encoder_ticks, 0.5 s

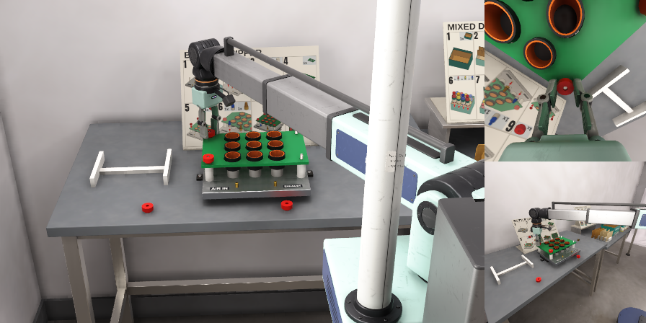R joints -29 89 222 222 0 -89 167, 841 438 111, 0 0 -100, -66 75 0, 29. Torso joints 698. Camera -847 385 923, 88 -2 -48, -4 -100 -3
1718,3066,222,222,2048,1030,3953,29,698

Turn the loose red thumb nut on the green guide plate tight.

1718,3066,222,222,2048,1030,3953,44,698
